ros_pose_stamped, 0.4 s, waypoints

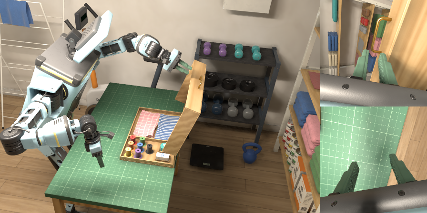R 383 -460 183, 22 1 -98, 41 -91 9, 60. L 721 -5 465, 89 1 -45, -45 1 -89, 20. Base. Camera 796 -1520 1280, -11 81 -57, 98 17 4
right_pose: {position: {x: 0.3831, y: -0.4603, z: 0.1827}, orientation: {x: 0.971, y: 0.213, z: 0.108, w: 0.021}}
right_gripper: {position: 0.0604}
left_pose: {position: {x: 0.7208, y: -0.0052, z: 0.4649}, orientation: {x: -0.602, y: 0.602, z: -0.367, w: 0.375}}
left_gripper: {position: 0.0201}
base: {forward: 0.0000, left: 0.0000, turn_left: 0.000}

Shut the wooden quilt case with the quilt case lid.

right_pose: {position: {x: 0.3831, y: -0.4603, z: 0.1826}, orientation: {x: 0.971, y: 0.213, z: 0.108, w: 0.021}}
left_pose: {position: {x: 0.7973, y: -0.0092, z: 0.4272}, orientation: {x: -0.600, y: 0.598, z: -0.373, w: 0.378}}
base: {forward: -0.0001, left: 0.0000, turn_left: 0.000}
